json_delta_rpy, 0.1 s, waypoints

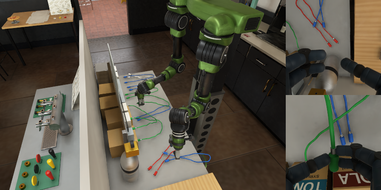R 356 -185 142, 6 0 -100, -4 100 -1, 7, tips 0 -13 127, 12 11 130, -12 13 131. L 310 420 351, 0 -18 -98, 19 97 -18, 22, tips 0 20 130, 12 -19 131, -12 -20 130. Base. Camera 590 912 1229, -17 -73 -66, -97 25 -2

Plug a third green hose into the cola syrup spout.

{"right": {"position": {"x": 3.0, "y": 50.6, "z": -25.4}, "rotation": {"roll": 0.5, "pitch": 0.3, "yaw": 0.3}, "grip": 0.00, "thumb": {"thumb_x": 0.0, "thumb_y": 16.2, "thumb_z": -11.2}, "index": {"index_x": 0.0, "index_y": -13.6, "index_z": -8.5}, "middle": {"middle_x": 0.0, "middle_y": -15.8, "middle_z": -9.6}}, "left": {"position": {"x": 0.4, "y": -0.1, "z": -0.2}, "rotation": {"roll": 0.2, "pitch": -0.4, "yaw": 0.0}, "thumb": {"thumb_x": 0.0, "thumb_y": 0.9, "thumb_z": -0.2}, "index": {"index_x": 0.0, "index_y": 0.1, "index_z": 0.1}, "middle": {"middle_x": 0.0, "middle_y": -0.3, "middle_z": -0.2}}, "base": {"forward": -0.5, "left": 0.1, "turn_left": 0.0}}
